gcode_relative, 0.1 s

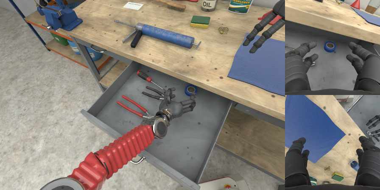R 570 -111 332, 0 0 -100, 0 100 0, 126, tips 18 -74 147, 18 74 147, -18 74 147, -18 -74 147. L 585 155 99, 63 -70 -34, -66 -71 23, 77, tips 19 47 146, 18 -47 147, -18 -47 147, -18 47 146. Camera 233 339 690, 56 -1 -83, -19 -97 -12

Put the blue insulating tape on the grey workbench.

T2 G91 G1 X8.4 Y-12.2 Z-10.4 A2.4 B-2.8 C0.2 S77.6
